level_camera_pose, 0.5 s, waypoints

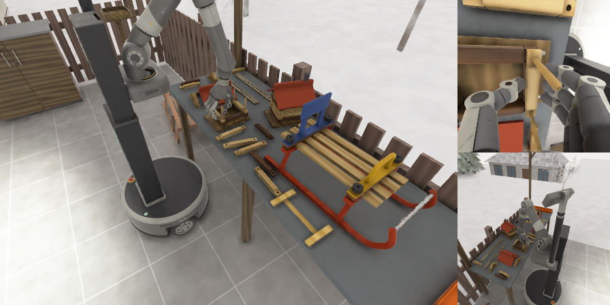R -74 794 1138, -19 98 -11, -83 -22 -52, 30, tips 0 -28 176, 30 25 178, 0 25 178, -30 26 178. Base. Camera 867, -1 69 72, 100 2 0
R481699535481598489417478448030t500500500i500500500m500500500r500500500 B500500500

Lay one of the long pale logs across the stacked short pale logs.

R483669532487599489426483435041t500494500i500506500m500506500r500506500
